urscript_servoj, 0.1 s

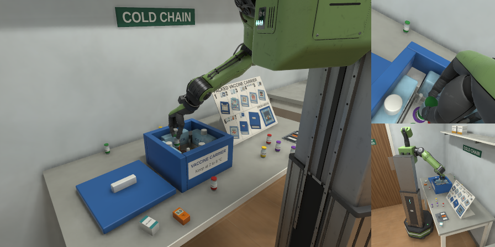R joints -43 51 124 -65 105, 279 -383 149, 13 15 -98, 51 -86 -6, 7, tips 16 31 124, 16 62 126, 7 45 62, -10 43 55. Torso joints 887. Base. Camera 359 452 548, -13 -91 -39, -99 16 -4
servoj([-0.7501, 0.8910, 2.1649, -1.1293, 1.8276])
rq_move(237)
set_thumb([0.016, 0.031, 0.124])
set_index([0.016, 0.062, 0.126])
set_middle([0.007, 0.045, 0.062])
set_ring([-0.010, 0.043, 0.055])
set_torso([0.887])
set_base([0.000, 0.000, 0.0000])

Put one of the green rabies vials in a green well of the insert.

servoj([-0.8037, 0.8929, 2.0886, -0.8846, 1.7223])
rq_move(255)
set_thumb([0.017, 0.043, 0.121])
set_index([0.017, 0.051, 0.122])
set_base([0.000, 0.000, -0.0002])
